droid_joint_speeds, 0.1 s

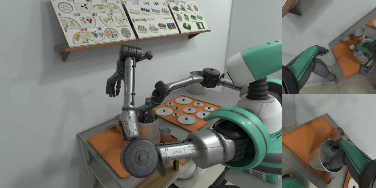R joints 109 -5 -89 80 -107 83 -106, 465 189 184, -12 -2 -99, 97 21 -12, 70, tips 17 14 128, 21 103 125, 2 95 130, -11 87 119, -18 34 62. L joints 99 69 -40 106 82 -108 30, 445 342 394, 0 0 -100, -100 0 0, 96, tips 15 12 123, 21 -106 124, 4 -106 125, -13 -107 122, -28 -104 102. Torso joints 238. Base. Camera -119 687 664, 73 -57 -37, -64 -76 -7

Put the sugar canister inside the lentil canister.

[0.24, 0.31, 0.22, 0.07, 0.23, 0.31, -0.04, 0.00, 0.000, 0.000, 0.000, 0.000, 0.000, 0.000, 0.000, 0.000, 0.000, 0.000, 0.000, 0.000, 0.000, 0.000, 0.000, 0.00, -0.01, -0.01, 0.00, -0.01, 0.00, 0.00, 0.00, 0.000, 0.000, 0.000, 0.000, 0.000, 0.000, 0.000, 0.000, 0.000, 0.000, 0.000, 0.000, 0.000, 0.000, 0.000, 0.000, 0.000, 0.000, 0.00]
